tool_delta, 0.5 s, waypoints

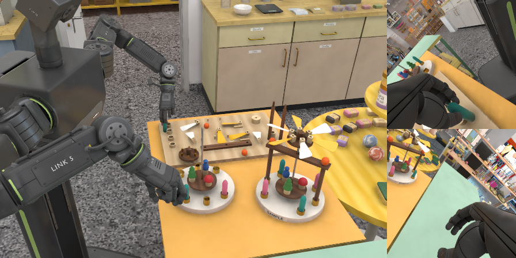R -64 575 588, 0 100 0, 100 0 -9, 30, tips 12 18 104, 20 61 105, 6 60 105, -8 34 55, -18 33 50. L -126 833 1320, 1 100 0, 4 0 100, 10, tips 13 -29 104, 20 -52 105, 5 -51 105, -8 -34 52, -17 -33 47. Base. Camera 909, 0 56 83, 100 1 0

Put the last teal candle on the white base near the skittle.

R500500500500500500501t500500500i500499500m500500500r500500499l501500499 L489487470500500499490t500488496i499506498m500506497r500500497l500500498 B500500500
